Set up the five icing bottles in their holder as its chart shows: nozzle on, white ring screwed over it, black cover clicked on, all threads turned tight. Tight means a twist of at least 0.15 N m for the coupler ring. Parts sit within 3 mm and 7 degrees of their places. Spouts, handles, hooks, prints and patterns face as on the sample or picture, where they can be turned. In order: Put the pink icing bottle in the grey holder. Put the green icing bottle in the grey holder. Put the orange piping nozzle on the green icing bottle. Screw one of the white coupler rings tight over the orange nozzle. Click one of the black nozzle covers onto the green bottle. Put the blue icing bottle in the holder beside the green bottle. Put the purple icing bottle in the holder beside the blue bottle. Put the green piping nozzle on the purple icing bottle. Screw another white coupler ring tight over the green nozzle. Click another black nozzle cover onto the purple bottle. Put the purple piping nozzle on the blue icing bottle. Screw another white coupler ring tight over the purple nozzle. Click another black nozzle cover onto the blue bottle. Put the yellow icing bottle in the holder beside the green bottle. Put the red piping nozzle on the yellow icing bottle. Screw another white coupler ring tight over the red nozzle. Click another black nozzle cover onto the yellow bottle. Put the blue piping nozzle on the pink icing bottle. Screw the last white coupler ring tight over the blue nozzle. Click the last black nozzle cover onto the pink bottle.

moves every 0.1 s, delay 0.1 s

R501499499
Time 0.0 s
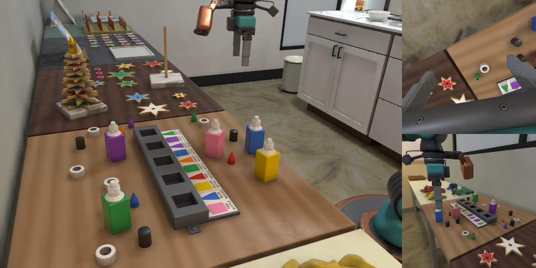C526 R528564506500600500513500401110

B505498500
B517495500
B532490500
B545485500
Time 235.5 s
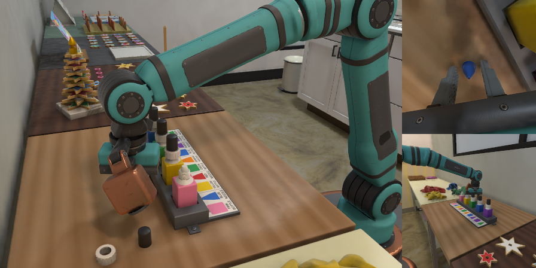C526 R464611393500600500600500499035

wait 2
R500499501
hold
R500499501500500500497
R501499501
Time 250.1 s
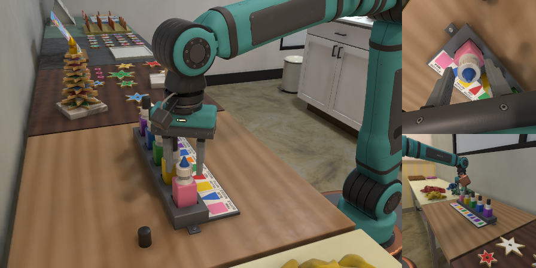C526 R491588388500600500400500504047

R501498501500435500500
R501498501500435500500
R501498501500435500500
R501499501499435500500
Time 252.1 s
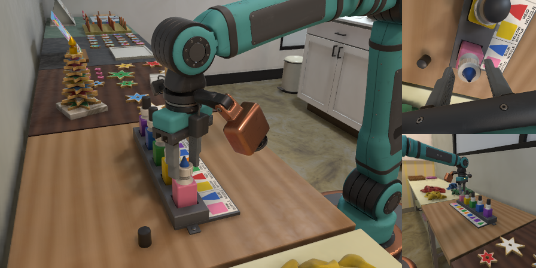C526 R491588388500600500555500584047

R501498501500437500500
R501498501500442500500
R501499501500451500500
R501498501500470500500
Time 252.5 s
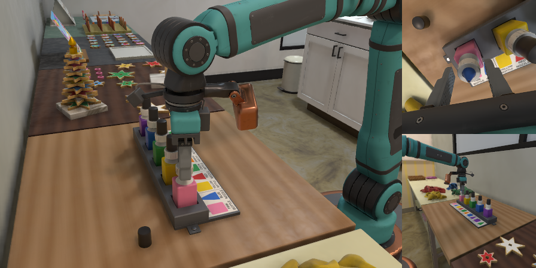C526 R491588388500600499473501596047

R501498501501487500500
hold
R501499501
hold
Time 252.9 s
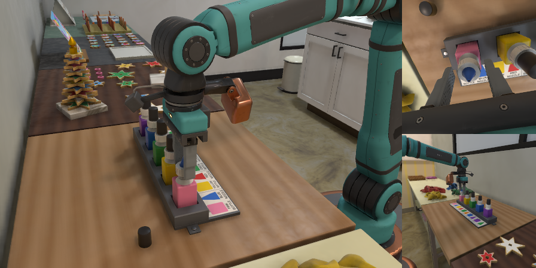C526 R491587388500600500462500593047

R501499501500503500475
R501499501500516500500
R501499501500532501500
R501499501500548501500
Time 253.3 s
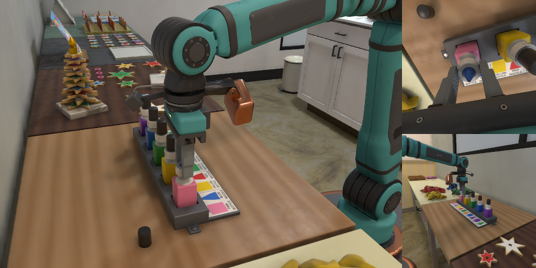C526 R491588388500600501473499596032

R501499501499558500500
R500499501499563500500
R500499501499565500500
R501499501500565500500
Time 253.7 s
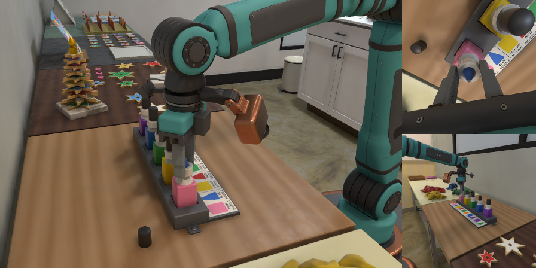C526 R491588388500600500544500590032

R501499501500565501500
R501499501500565501500
R501499501500565501500
R501499501500565500500
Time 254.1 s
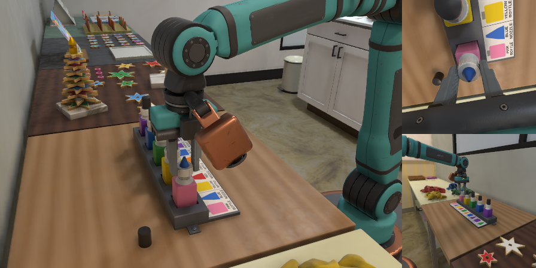C526 R491588388500600501596500527032

R501499501500565500500
R501499501500565500500
R501499501500565501500
R501499501500565501500
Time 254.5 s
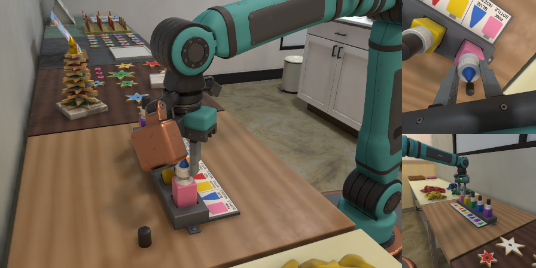C526 R491588388501600500585500447032

R501499501500565500500
R501499501500565500500
R501499501500565500500
R501499501500564500500
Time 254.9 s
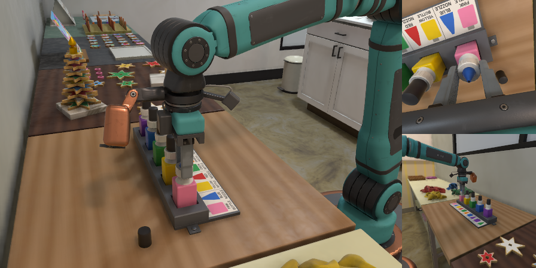C526 R491588388500600500507500400032

R501499501500564500500
R501499501500565500500
R501499501500565500500
R501499501500565499500
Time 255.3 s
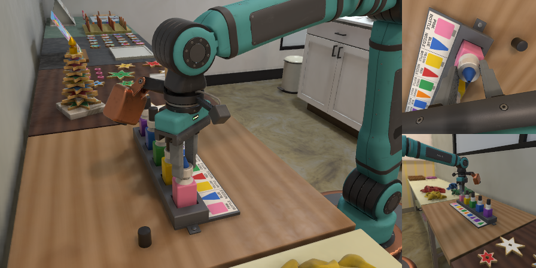C526 R491588388500600499439499421032

R501499501500565499500
R501499501500565499500
R501499501500565500500
R501499501500565500500
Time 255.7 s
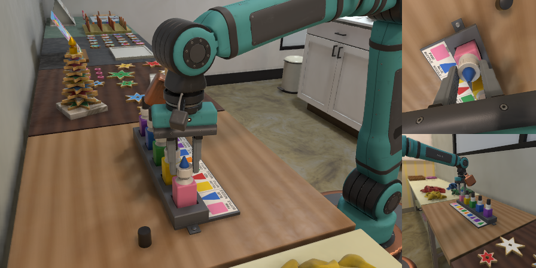C526 R491588388500600500400500492032

R501499501500564500500
R501499501500558499500
R501499501500545499500
R501499501500514499500
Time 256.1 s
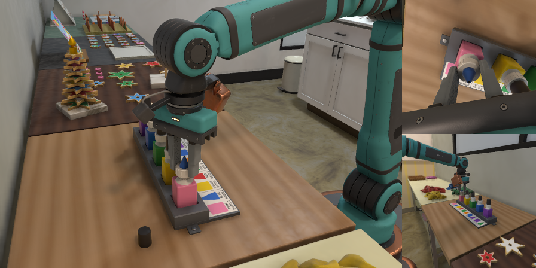C526 R491588388500600500423500564032

R501499501500481500515
R501499501500455500500
R501499501500442500500
R501499501500436500500
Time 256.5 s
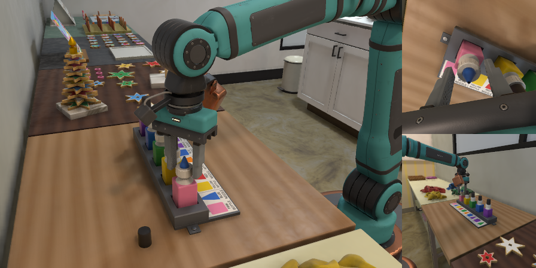C526 R491588388500600500410500543047

R501498501500435500500
R501498501500435500500
R501498501499435500500
R501499501499435500500
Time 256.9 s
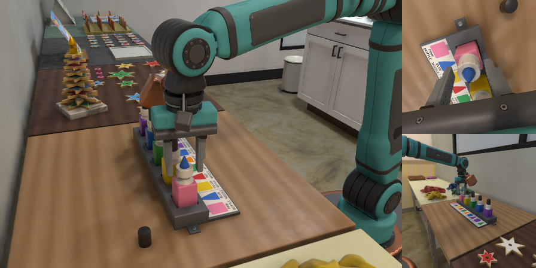C526 R491588388500600500407500463047

R501499501499435500500
R501499501500435501500
R500498501500435501500
R501498501500435500500
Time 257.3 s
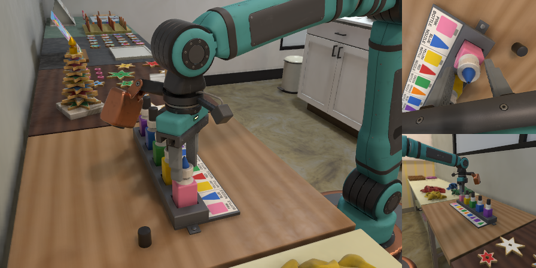C526 R491588388500600500475500403047

R501498501499435500500
R501499501499435500500
R501499501499436500500
R500498501500436500500
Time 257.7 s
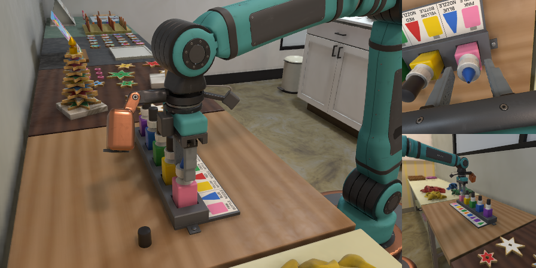C526 R491588388500600500546500411047

R500498501500435500500
R501498501500435500500
R501499501500435500500
R501499501500435500500
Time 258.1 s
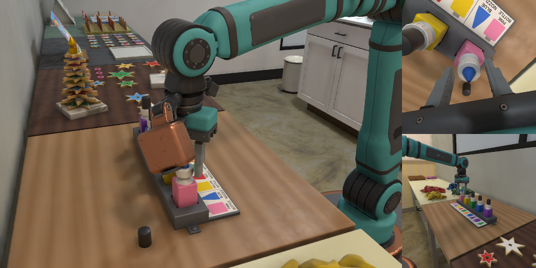C526 R491588388500600501597500474047

R500499501500435499500
R501498501500435499500
R501498501500436499500
R501498501500436500500
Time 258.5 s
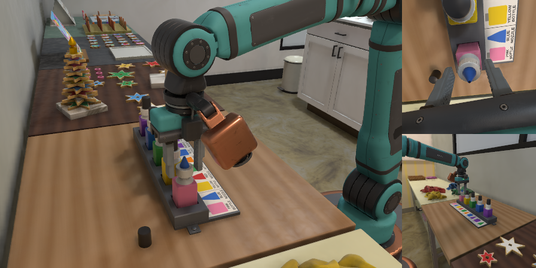C526 R491588388500600501584500554047

R500499501500435500500
R500499501500435500500
R501499501500436500500
R501498501500443500500
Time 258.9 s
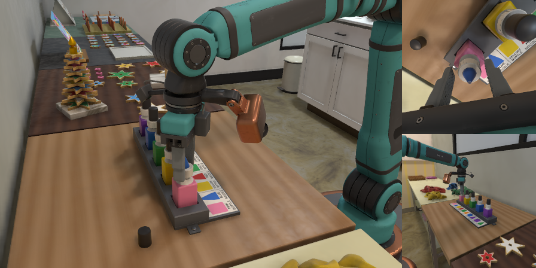C526 R491588388500600500516500599047

R501498501500452500500
R501498501500470500500
hold
R501499501500497500500
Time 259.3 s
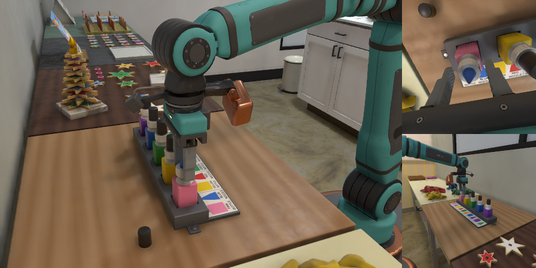C526 R491588388500600500463500593047

hold
hold
R501498501500516500475
R501498501500533500500
R501498501500551500500
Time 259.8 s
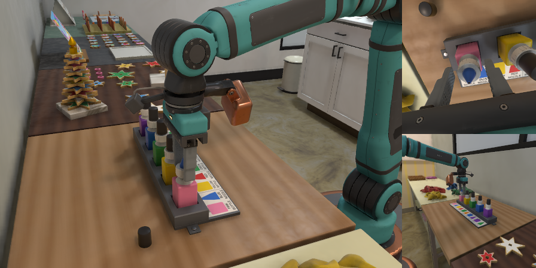C526 R491588388500600500466500594047

R501499501500559500500
R501499501500563500500
R501499501500564500500
R501499501500565500500
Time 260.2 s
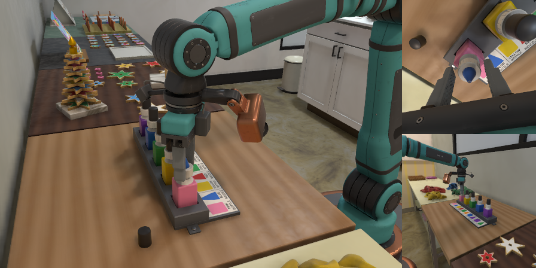C526 R491588388500600501545500590032

R501499501499565500500
R501499501499565500500
R501499501500565500500
R501499501500565500500
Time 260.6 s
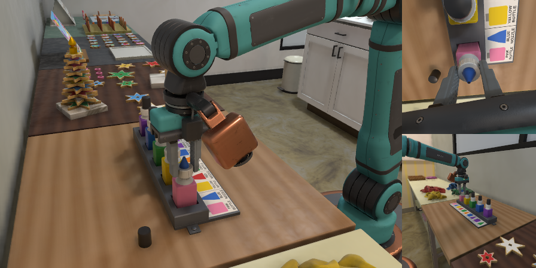C526 R491588388500600500593500537032

R501499501500565500500
R501499501500565500500
R501499501500565500500
R501499501500565500500
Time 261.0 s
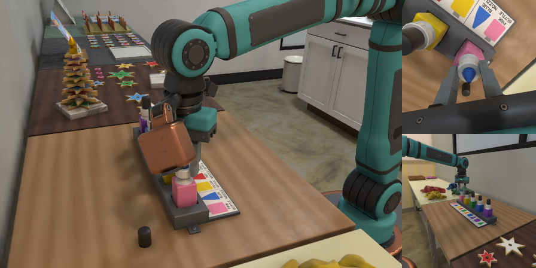C526 R491588388501600500590500456032

R501499501500565501500
R501499501500565501500
R501499501500565500500
R501499501500565500500
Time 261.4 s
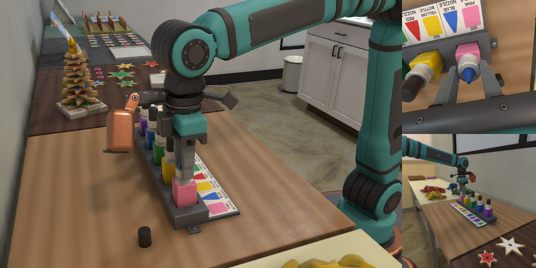C526 R491589388500600500528500404032

R501499501500564500500
R501499501500564500500
R501499501500565500500
R501499501500565500500
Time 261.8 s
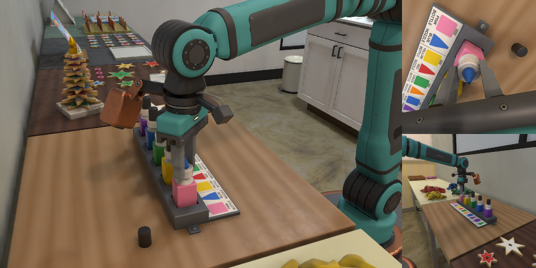C526 R491589388500600500448500415032

R501499500500565500500
R501499500500565500500
R501499501500565500500
R501499501500565500500
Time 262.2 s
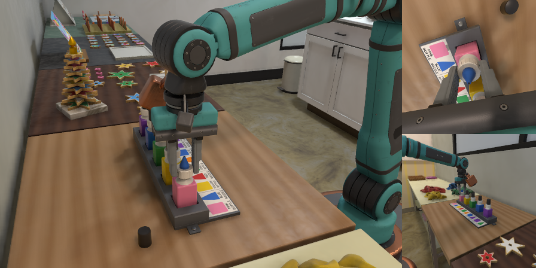C526 R491589388500600500402500481032

R501499501500563500500
R500499501500558500500
R500499501500546500500
R500499501500514500500
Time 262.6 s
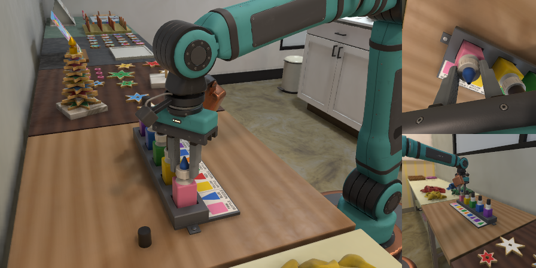C526 R491589388499600500418499558032

R501499501500480500515
R501499501500453500500
R501499501500441500500
R501498501500436500500
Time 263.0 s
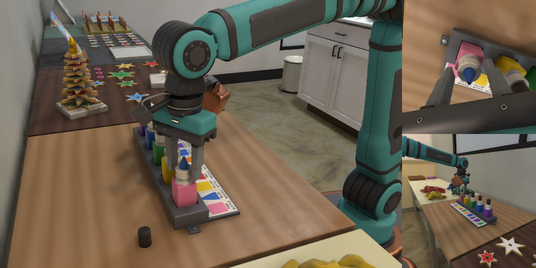C526 R491589388500600500414500551047

R501498501500435500500
R501498501500435500500
R501499501499435500500
R501499501499435500500
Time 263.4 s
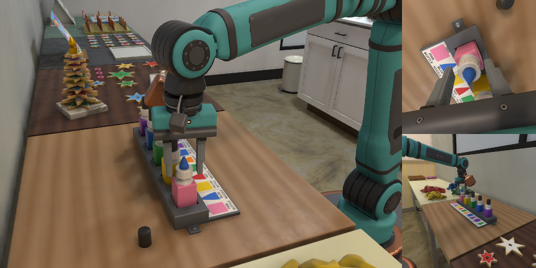C526 R491589388500600500404500471047

R501499501499435500500
R501498501500435501500
R501498501500435501500
R501498501500435501500
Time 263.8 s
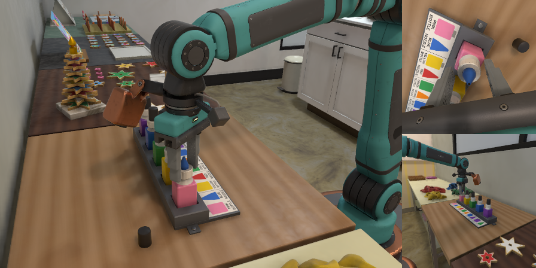C526 R491589388501600500457500410047

R501499501499435500500
R500499501499435500500
R500499502499436500500
R501498501500436500500
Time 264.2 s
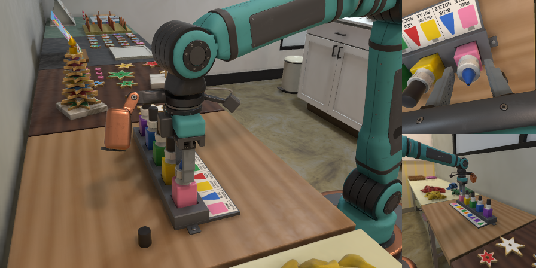C526 R491589388500600500538500408047

R501498501500435500500
R501498501500435500500
R500499501500435500500
R501499501500435500500
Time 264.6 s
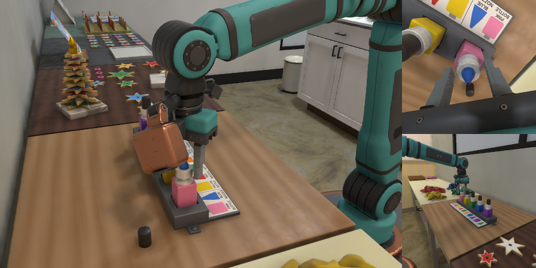C526 R491589388500600500594500466047

R501499501500435499500
R501498501500435499500
R500498501500435499500
R501498501500435500500
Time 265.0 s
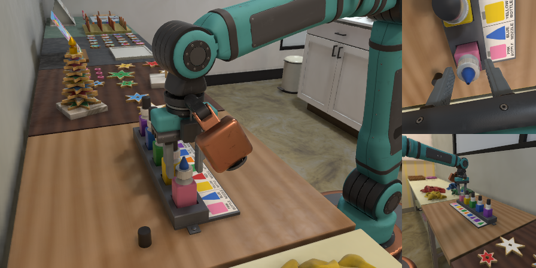C526 R491589388500600500588500547047

R501499501500437500500
R501499501500442500500
R501499501500451500500
R501498501500469500500
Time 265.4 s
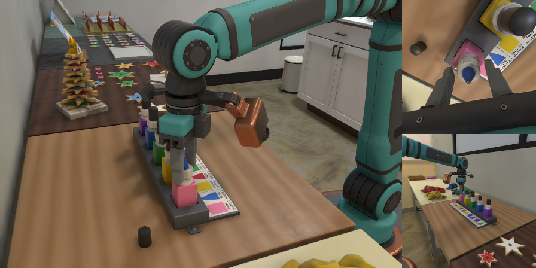C526 R491589388500600500528500596047

R501498501500486500500
hold
hold
hold
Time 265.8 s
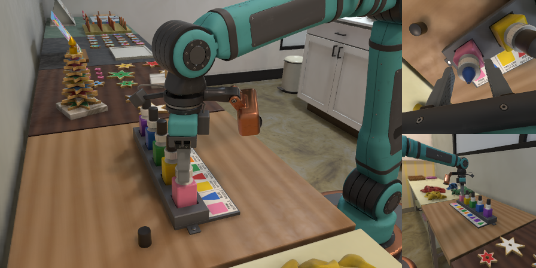C526 R491589388500600500500500600047

R501499501500517500476
R501499501500534500500
R501499501500551500500
R501499501500559500500
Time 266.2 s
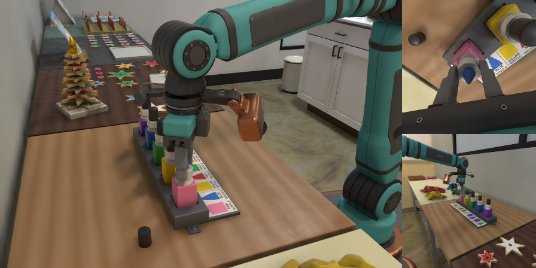C526 R491589388500600500526500597032

R500499501500564500500
R500499501500565500500
R501499501500565500500
R501499502500565501500
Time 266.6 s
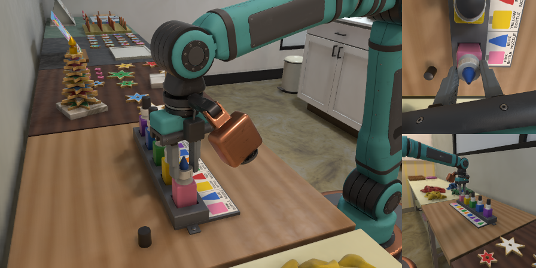C526 R491589388501600500588499548032

R501499502500565501500
R501499501500565500500
R501499501500565500500
R501499501500565500500
